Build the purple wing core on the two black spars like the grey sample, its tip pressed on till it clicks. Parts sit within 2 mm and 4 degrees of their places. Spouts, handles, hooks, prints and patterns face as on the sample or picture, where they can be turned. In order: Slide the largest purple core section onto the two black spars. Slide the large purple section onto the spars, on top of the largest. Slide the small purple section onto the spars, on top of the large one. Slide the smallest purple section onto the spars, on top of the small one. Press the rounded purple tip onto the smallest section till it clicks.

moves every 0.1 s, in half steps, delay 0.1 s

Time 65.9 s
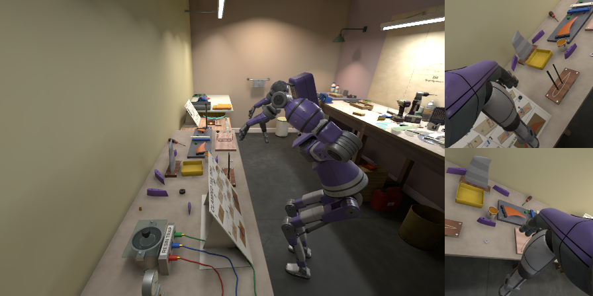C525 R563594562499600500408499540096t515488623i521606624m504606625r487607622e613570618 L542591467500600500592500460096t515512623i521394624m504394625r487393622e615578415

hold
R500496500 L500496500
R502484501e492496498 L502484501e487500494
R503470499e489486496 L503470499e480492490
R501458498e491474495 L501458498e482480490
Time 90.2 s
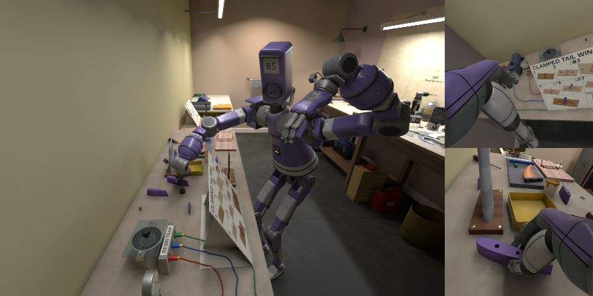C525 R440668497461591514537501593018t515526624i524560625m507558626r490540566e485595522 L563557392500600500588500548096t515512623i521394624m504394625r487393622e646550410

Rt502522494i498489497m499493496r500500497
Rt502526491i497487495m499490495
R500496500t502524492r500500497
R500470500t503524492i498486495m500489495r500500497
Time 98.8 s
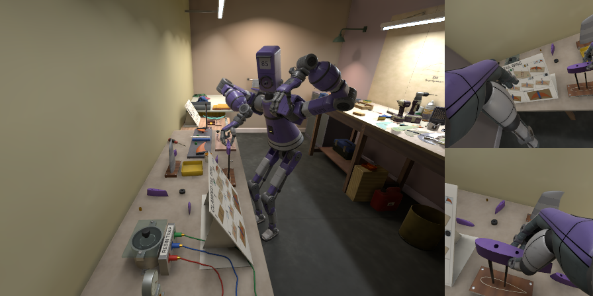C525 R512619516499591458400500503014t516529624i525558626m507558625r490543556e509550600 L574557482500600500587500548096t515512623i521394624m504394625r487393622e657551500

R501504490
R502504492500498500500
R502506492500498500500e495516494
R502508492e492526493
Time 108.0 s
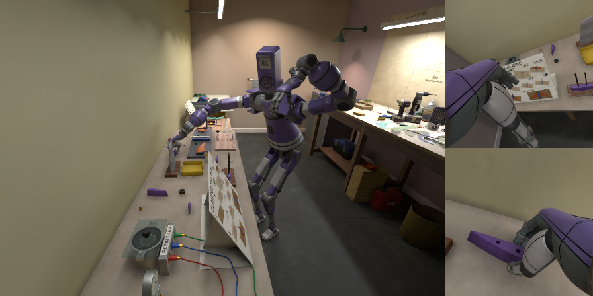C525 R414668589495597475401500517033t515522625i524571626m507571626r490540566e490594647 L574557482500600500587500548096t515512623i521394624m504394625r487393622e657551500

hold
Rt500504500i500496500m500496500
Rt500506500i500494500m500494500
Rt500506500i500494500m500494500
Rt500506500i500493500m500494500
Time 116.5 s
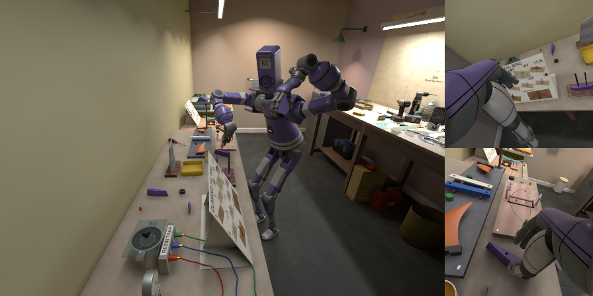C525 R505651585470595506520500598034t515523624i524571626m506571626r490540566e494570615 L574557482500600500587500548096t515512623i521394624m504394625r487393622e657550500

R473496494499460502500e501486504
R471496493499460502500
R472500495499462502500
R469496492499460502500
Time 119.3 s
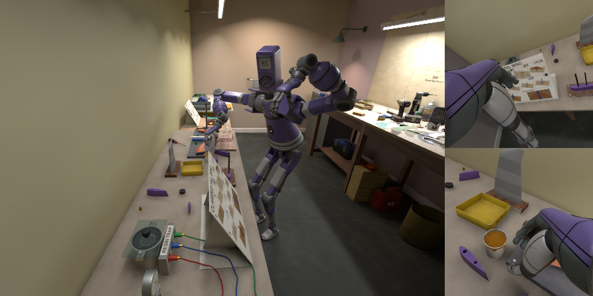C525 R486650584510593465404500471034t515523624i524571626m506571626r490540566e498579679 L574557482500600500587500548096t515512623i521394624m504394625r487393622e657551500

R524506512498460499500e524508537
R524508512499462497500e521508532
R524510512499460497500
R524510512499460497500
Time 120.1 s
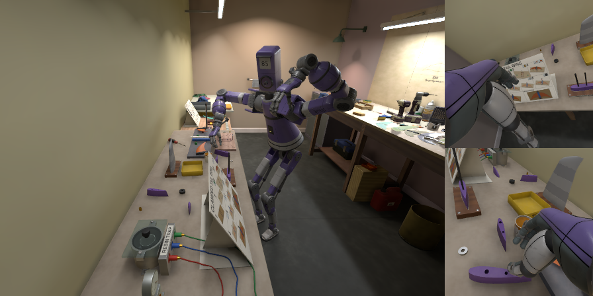C525 R497653590530592475436500423034t515523624i524571626m506571626r490540566e506582690 L574557482500600500587500548096t515512623i521394624m504394625r487393622e657551500

R520510509498474499500
R513506506
R505502504500496500500
hold
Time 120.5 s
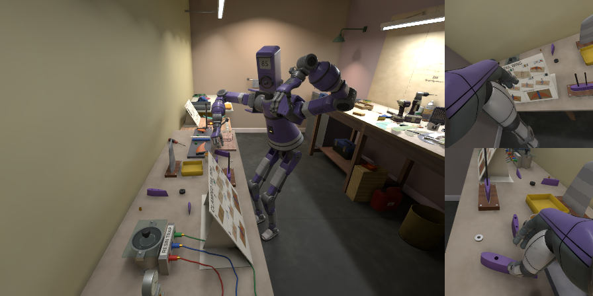C525 R502655592534592480451499413034t515523624i524571626m506571626r490540566e506582691 L574557482500600500587500548096t515512623i521394624m504394625r487393622e657551500

hold
R498520499503496499500
R499540497503492499500
R501552498
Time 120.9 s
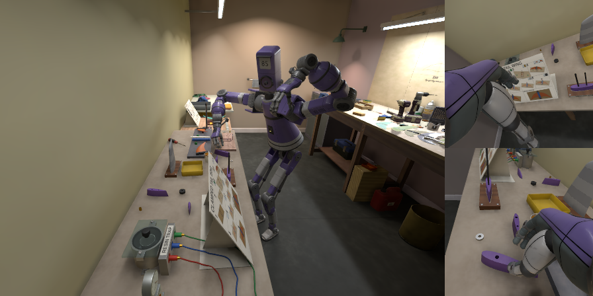C525 R502657592535592481452500412034t515523624i524571626m506571626r490540566e505582690 L574557482500600500587500548096t515512623i521394624m504394625r487393622e657551500

R500552500499496502500
R499538502
R500524500500500500500
hold
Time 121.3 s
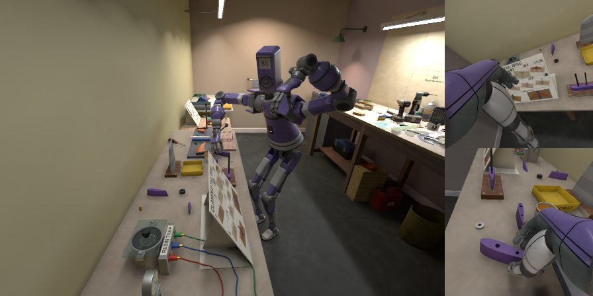C525 R502667592535592483456500410034t515523624i524571626m506571626r490540566e503586686 L574557482500600500587500548096t515512623i521394624m504394625r487393622e657551500

hold
hold
R499500502t500503500i500496500m500497500
Rt500505500i500493500m500495500
Rt500505500m500494500
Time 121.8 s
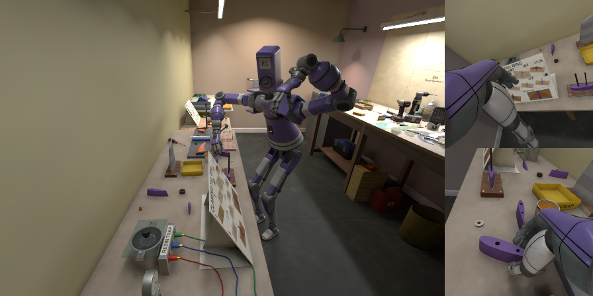C525 R502668592535592483455500411032t515523624i524571626m506571626r490540566e502586685 L574557482500600500587500548096t515512623i521394624m504394625r487393622e657551500

Rt500505500i500493500m500494500
Rt500504500i500493500m500494500
Rt500504500i500493500m500494500
Rt500504500i500493500m500494500
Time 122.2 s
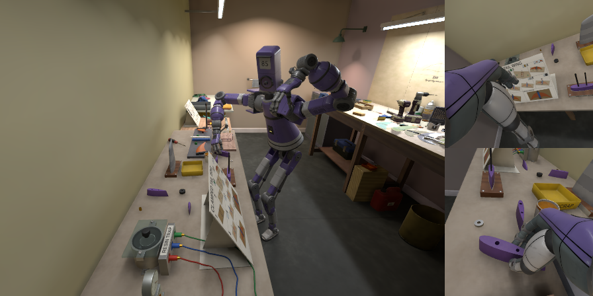C525 R502668592535592483455500411020t515529624i524563626m506564626r490540566e502586686 L574557482500600500587500548096t515512623i521394624m504394625r487393622e657551500

Rt500500499i499498499m500494500
Ri499499499m500494500
Rt501507498i499494498m500498498
Rt502518496i499490497m500496497r500500498
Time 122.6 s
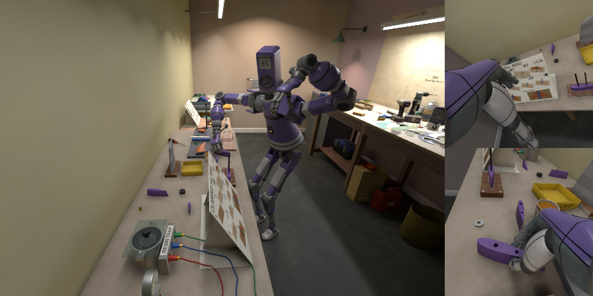C525 R502668592535592483455500411014t515528624i524558626m506557626r490540566e502586686 L574557482500600500587500548096t515512623i521394624m504394625r487393622e657551500

Rt502525492i498487496m500493495r500500497
R501496498t503526491i497486495m499490495
R498472493t503524492r500500497
R497444484500502500500r500500497
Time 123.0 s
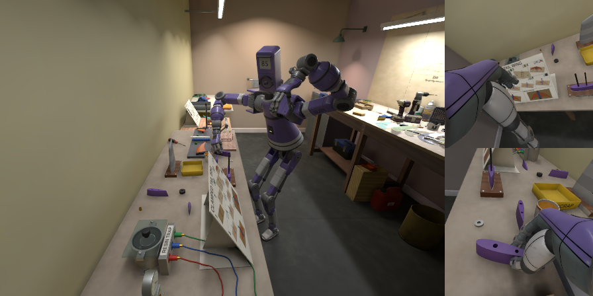C525 R502668592535592483455501411011t514531624i525557626m506558625r490540564e502586686 L574557482500600500587500548096t515512623i521394624m504394625r487393622e657551500

R494424467500512500500
R492420451500524500500r500500497e490478484
R488422438500530500500
R486428431500534500500t505524492r500501497
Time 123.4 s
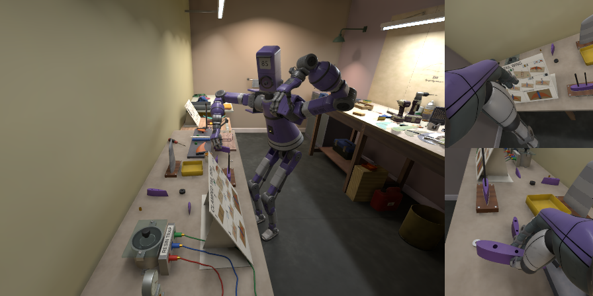C525 R501654585533592480447501415011t514531624i525557626m505558625r490540560e502582685 L574557482500600500587500548096t515512623i521394624m504394625r487393622e657551500

R486430424500536500500
R489436423498536499500
R488438419498536499500i496485494r500501498
R488444417500536500500
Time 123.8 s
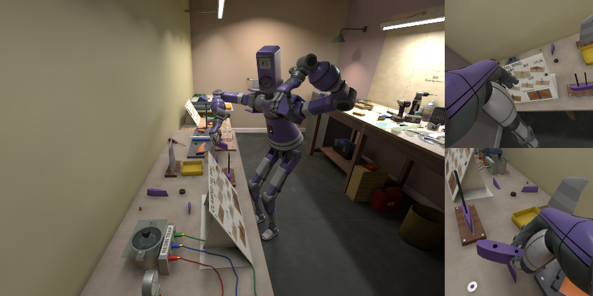C525 R498639569527592472428500431011t514531625i525557626m505557625r490541557e496579674 L574557482500600500587500548096t515512623i521394624m504394625r487393622e657551500

R492448413500536500500e472470395
R497454411500536500500e479468387
R501460404499538502500e486472378
R509470406500536500500
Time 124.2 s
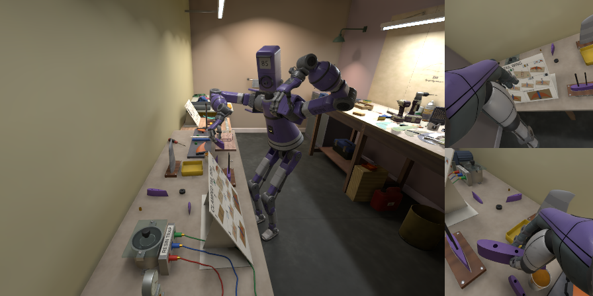C525 R495627550519592466412501452011t514531625i524557626m505557625r490542556e490573652 L574557482500600500587500548096t515512623i521394624m504394625r487393622e657551500

R522470409500536500500
R542472415499536502500
R564472430499536502500
R574474444499532502500
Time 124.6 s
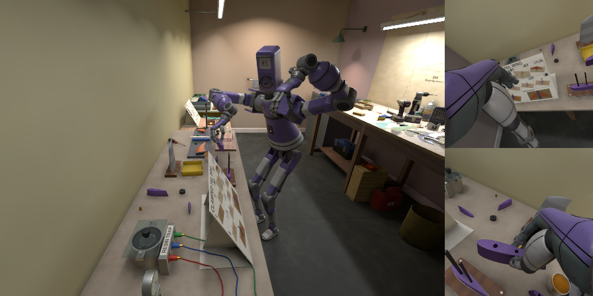C525 R500621531509592462403500478011t514531625i524557626m505557625r490542556e492569625 L574557482500600500587500548096t515512623i521394624m504394625r487393622e657551500

R557486453500524500500
R532498460500514500500
R513504473500506500500
R505502483
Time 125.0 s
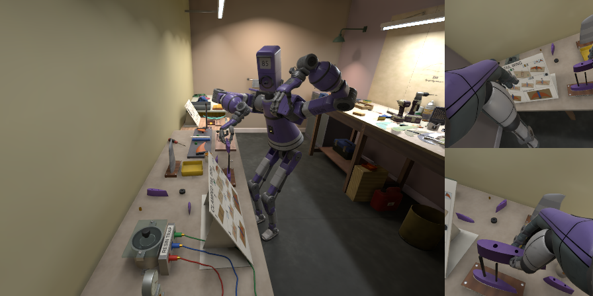C525 R511618520502592461400500496011t514531625i524557626m505557625r490542556e499567606 L574557482500600500587500548096t515512623i521394624m504394625r487393622e657551500

R502500492500502500500
R501500498
hold
hold
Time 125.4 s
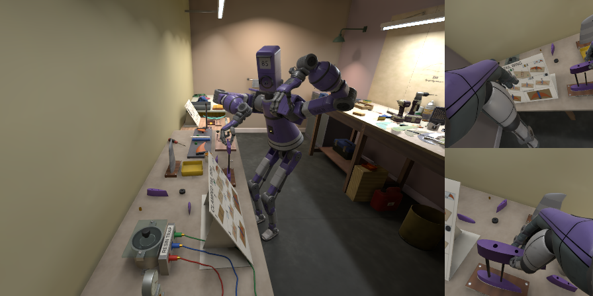C525 R512618518501592461400500497011t514531625i524557626m505557625r490542556e500567603 L574557482500600500587500548096t515512623i521394624m504394625r487393622e657551500

R501502498498500499500i497484493m500491496r499501500
R502504494496502499500
R502506492
R501506490496504499500
R501506490496504499500
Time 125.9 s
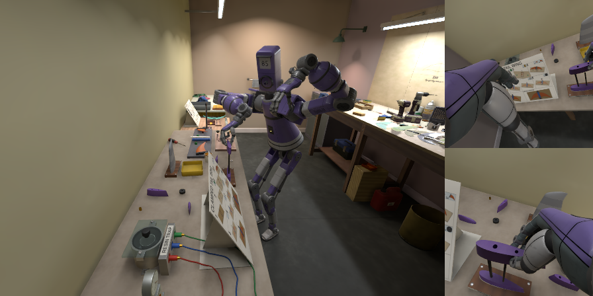C525 R512619517501591460400500498011t514531625i525556626m505557625r489543556e501568602 L574557482500600500587500548096t515512623i521394624m504394625r487393622e657551500

R500504492496504499500
R502504492496504501500
R502506492496504501500
R502506492
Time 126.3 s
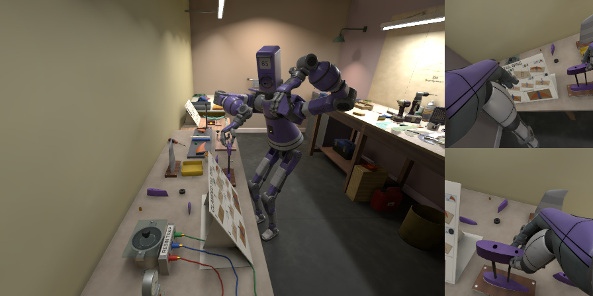C525 R512620515501590457400501501011t514531625i525556626m505557625r489543556e501569600 L574557482500600500587500548096t515512623i521394624m504394625r487393622e657551500

R500508492496502499500
R500508494
R501510498t506524491i496484493m500491496
R502510501
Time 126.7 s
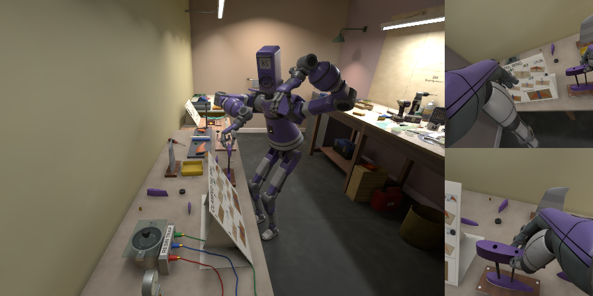C525 R513622513500589455400501503011t514531625i525556626m505557625r489543556e502571599 L574557482500600500587500548096t515512623i521394624m504394625r487393622e657551500

R500510500
R500510500
R500512500
R501512498
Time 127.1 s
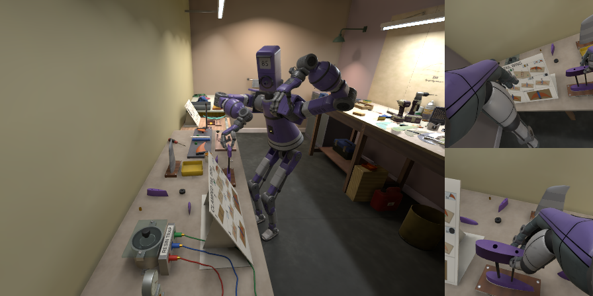C525 R513623514500589455400501503011t514531624i525556626m506557625r489543556e502572599 L574557482500600500587500548096t515512623i521394624m504394625r487393622e657551500

hold
hold
hold
R500518500
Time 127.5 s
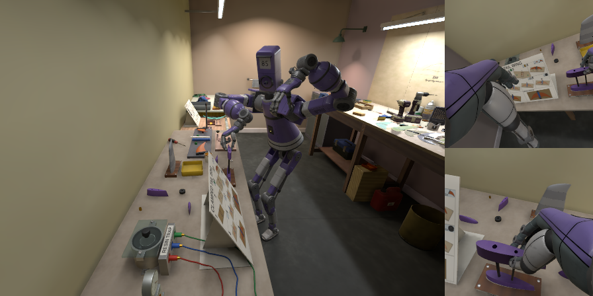C525 R513625513500589455400502503011t515530625i525556626m506557625r489543556e502573599 L574557482500600500587500548096t515512623i521394624m504394625r487393622e657551500

R501542498
R501562498
R500574500
R500578500t506525491i495483493m500493497
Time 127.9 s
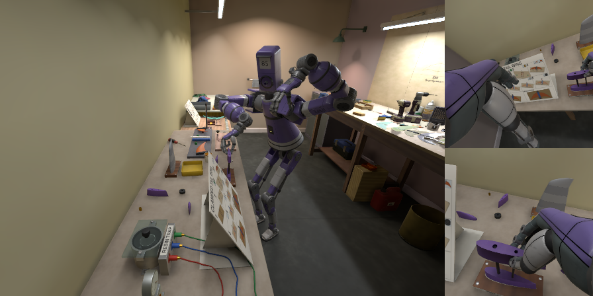C525 R513633513500589455400502503011t515530625i525556626m506557625r489543556e502577598 L574557482500600500587500548096t515512623i521394624m504394625r487393622e657551500

R500574500
R500564500
R500550500
R500534500
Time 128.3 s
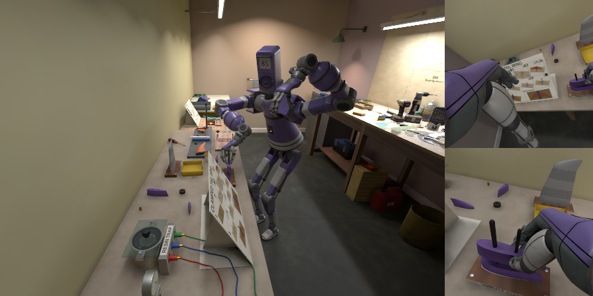C525 R513648513500589455400502503011t515531625i524556626m506557625r489543556e503586597 L574557482500600500587500548096t515512623i521394624m504394625r487393622e657551500

R500522500
R500510500
hold
hold
